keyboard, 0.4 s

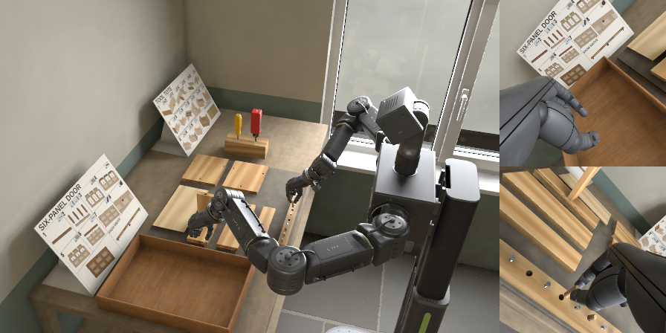R 184 1224 1478, 0 100 0, -96 0 28, 0, tips 13 32 104, 13 47 106, 6 37 55, -8 35 49, -18 34 44. L -135 1093 1142, 0 100 -1, 96 -1 -28, 14, tips 13 -21 104, 13 -58 106, 5 -36 63, -9 -34 56, -18 -33 50. Base. Camera 2134, 1 58 81, 100 -2 0

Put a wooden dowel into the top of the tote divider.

R> a27 r74 s3 thumb 0 -3 2 index 0 3 1 middle 0 0 1 ring 0 0 1 little 0 0 1 L> x1
